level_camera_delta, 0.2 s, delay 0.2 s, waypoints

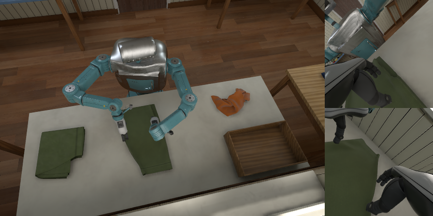R -207 1137 386, 0 100 0, 21 0 -98, 63, tips 15 8 125, 22 86 125, 4 86 125. L -12 1137 428, 0 100 0, 22 0 -98, 63, tips 15 -8 124, 21 -86 125, 4 -86 125. Base. Camera 1208, 2 89 45, 100 -3 0

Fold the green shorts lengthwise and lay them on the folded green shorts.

R501529500500498500499t500500500i500500500m500500500 L498530498500500500499t500500500i500500500m500500500 B500501500
